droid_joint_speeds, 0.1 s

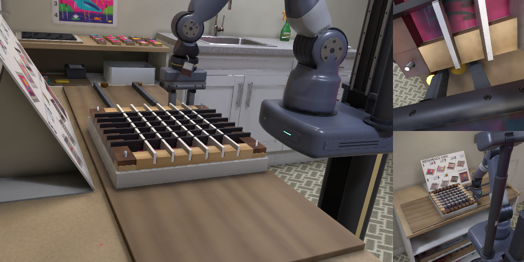R joints 6 36 106 0 37 -100, 430 -36 32, 0 0 -100, 100 7 0, 35. Torso joints 534. Base. Camera 740 858 329, -35 -87 -34, -94 34 9

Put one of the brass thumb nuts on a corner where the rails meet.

[0.00, 0.01, -0.01, 0.00, 0.00, 0.00, 0.68, 0.000, 0.000, 0.000, 0.00]
